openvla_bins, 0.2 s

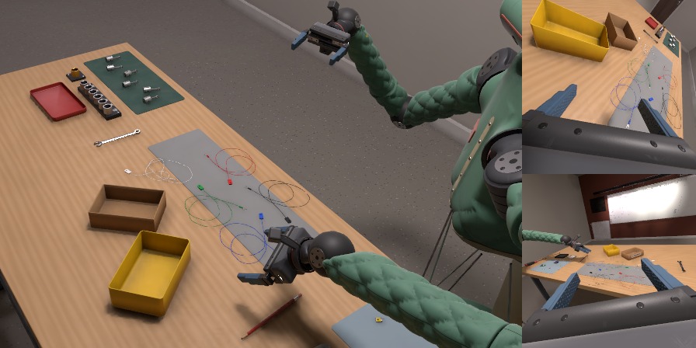R 146 -338 1671, -52 57 -64, -85 -42 32, 110. L -7 173 1278, -67 10 73, 47 -71 53, 110. Camera 1857, 3 -79 -61

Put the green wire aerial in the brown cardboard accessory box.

128 128 128 128 128 128 255 121 123 145 111 132 123 255
